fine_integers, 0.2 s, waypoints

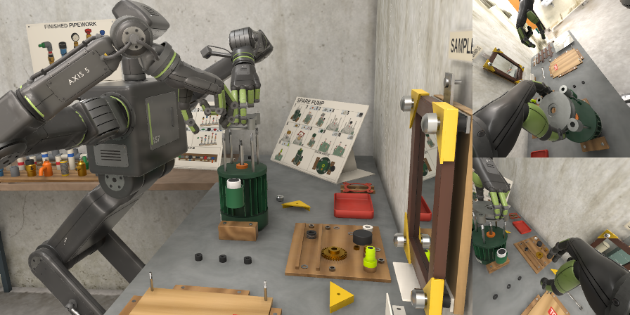R 373 -283 344, 1 25 -97, 81 56 15, 43, tips 15 18 124, 24 75 125, 6 76 126, -10 40 66, -22 40 60. L 329 7 309, 0 0 -100, -34 94 0, 80, tips 15 0 125, 24 -95 125, 6 -95 125, -10 -43 56, -22 -42 50. Base. Camera 724 -1033 487, -36 90 -25, 93 36 -5
37350,-28319,34442,-13831,-26765,-3516,4255,1503,1812,12426,2379,7544,12537,591,7590,12559,-986,4000,6592,-2183,3954,5959,32937,726,30906,-5378,30934,52,7996,1496,2,12458,2404,-9510,12550,552,-9477,12532,-1030,-4255,5582,-2197,-4189,5046,0,0,0

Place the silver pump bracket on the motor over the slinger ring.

37346,-28321,34444,-13835,-26779,-3503,4239,1529,1773,12424,2381,7531,12535,589,7593,12555,-989,3991,6590,-2170,3956,5968,32936,659,30813,-5378,30935,55,6498,1615,-3075,12315,2281,-7920,12647,564,-7793,12420,-1052,-4282,5576,-2131,-4105,5083,15,-14,1
